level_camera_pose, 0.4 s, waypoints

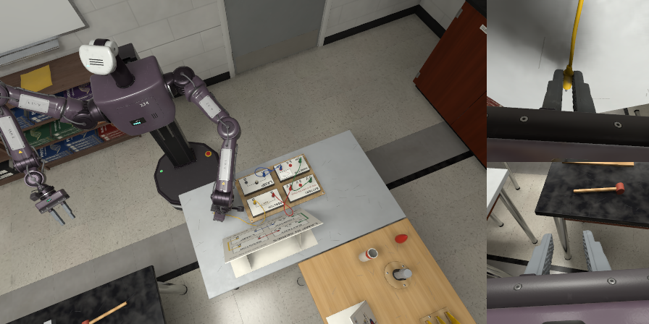R -848 1151 304, 46 57 -68, -83 0 -56, 36. L -243 1394 383, -31 95 5, -16 0 -99, 11. Base. Camera 1437, -7 90 43, 100 8 0
R288788326546557432417500444036 L439848346469595505484500401011 B500500500

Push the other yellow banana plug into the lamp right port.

L441835364503600499452500413000
